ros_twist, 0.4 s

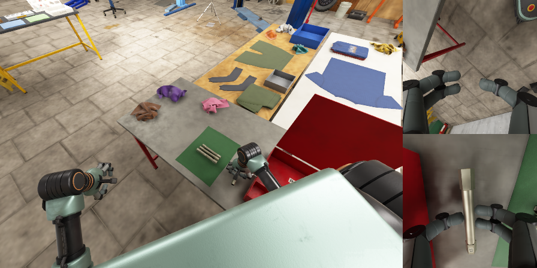R 320 -301 888, 0 0 -100, 78 62 0, 16, tips 0 -18 129, 12 15 130, -12 15 131. L 440 266 1043, 37 0 -93, -87 34 -35, 27, tips 0 23 130, 12 -22 131, -12 -22 131. Base. Head -20 54. Camera 120 -25 1648, 55 -20 -81, -34 -94 0

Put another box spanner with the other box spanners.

right_twist: {linear: {x: 0.061, y: 0.033, z: 0.057}, angular: {x: 0.00, y: 0.00, z: -0.41}}
right_gripper: {position: 0.001}
right_thumb: {thumb_x: 0.000, thumb_y: 0.000, thumb_z: 0.000}
right_index: {index_x: 0.000, index_y: 0.000, index_z: 0.000}
right_middle: {middle_x: 0.000, middle_y: 0.000, middle_z: 0.000}
left_twist: {linear: {x: 0.000, y: 0.000, z: 0.000}, angular: {x: 0.00, y: 0.00, z: 0.00}}
left_gripper: {position: 0.028}
left_thumb: {thumb_x: 0.000, thumb_y: 0.000, thumb_z: 0.000}
left_index: {index_x: 0.000, index_y: 0.000, index_z: 0.000}
left_middle: {middle_x: 0.000, middle_y: 0.000, middle_z: 0.000}
cmd_vel: {linear: {x: 0.000, y: 0.000}, angular: {z: 0.000}}
head: {pan: 0.00, tilt: 0.00}
